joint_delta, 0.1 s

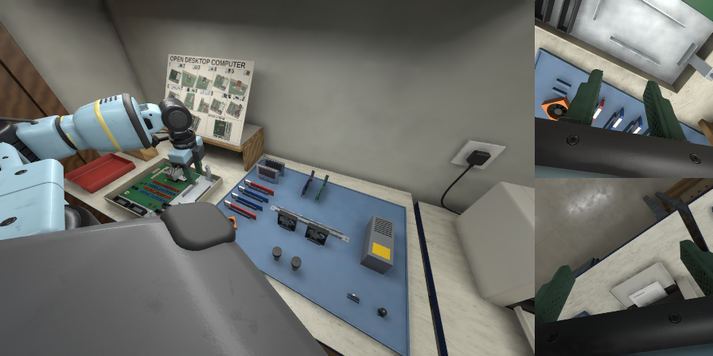R joints 28 117 38 114 -49 108 -140, 331 -374 400, 0 0 -100, 0 100 0, 110. L joints 117 109 -89 118 90 -89 -43, 298 561 122, 0 1 -100, 78 62 1, 44. Torso joints 380. Base. Head 49 41. Camera 179 63 510, 49 56 -66, 75 -66 0

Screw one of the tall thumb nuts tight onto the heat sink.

R501501501498501501500500 L509473495570505497637500 T499 B500500500 E499500
